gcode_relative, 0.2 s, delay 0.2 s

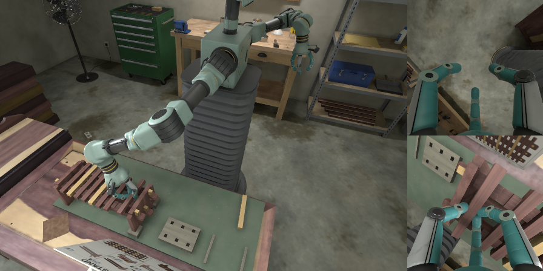R -157 -671 167, 34 0 -94, -94 -1 -34, 15, tips 0 -23 147, 8 8 143, -8 9 143. L 386 238 425, 26 -5 -97, -14 -99 2, 59, tips 0 37 146, 33 -19 147, -33 -19 147. Base. Camera 293 -1054 969, -25 70 -67, 93 36 3

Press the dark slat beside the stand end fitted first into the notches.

T1 G91 G1 X0.8 Y3.1 Z-1.3 A0.4 B-2.9 C0.0 S0.2
T2 G91 G1 X0.0 Y0.0 Z0.0 A0.0 B0.0 C0.0 S59.7
